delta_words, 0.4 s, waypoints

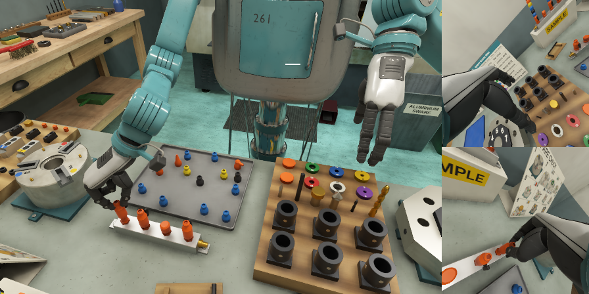R -234 440 356, 0 100 0, -95 0 -30, 2, tips 16 33 124, 17 56 125, 6 45 63. L 244 285 373, 0 100 0, 28 0 96, 96, tips 15 12 123, 21 -106 124, 4 -106 125. Base. Camera 533, -2 63 77, 100 2 0

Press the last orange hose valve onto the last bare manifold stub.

R down 20 away 1 tipaway 0 close 2t502515496i502485494m500500500 L right 0 B499500500
